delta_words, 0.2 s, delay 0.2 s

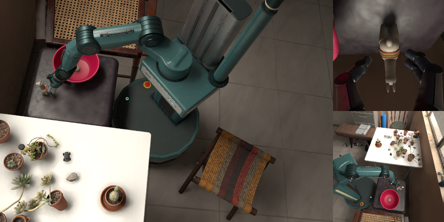R -267 1526 721, -42 91 3, -6 0 -100, 56, tips 0 -36 122, 10 34 123, -10 34 123. Camera 2061, 18 91 38, 98 -20 0

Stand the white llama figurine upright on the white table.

R left 12 down 30 tipaway 0 close 1t500501500i500501500m500501500
